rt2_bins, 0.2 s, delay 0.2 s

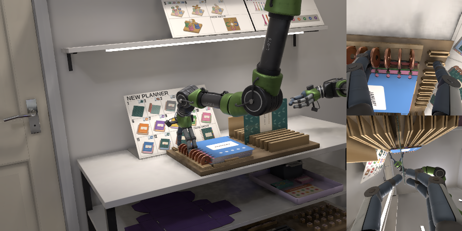R 514 -203 946, -4 98 -21, -100 -4 2, 7, tips 0 -13 145, 12 12 146, -12 11 146. L 575 335 835, 0 0 -100, 100 -8 0, 126, tips 0 73 146, 12 -71 147, -12 -72 146. Base. Camera -795 1016 1295, 89 -41 -21, -43 -90 -8

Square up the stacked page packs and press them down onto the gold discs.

0 128 128 128 128 128 128 241 128 128 128 128 128 128 128 128 128 128 127 128 128 128 128 0 128 128 128 128 128 128 128 129 128 128 128 128
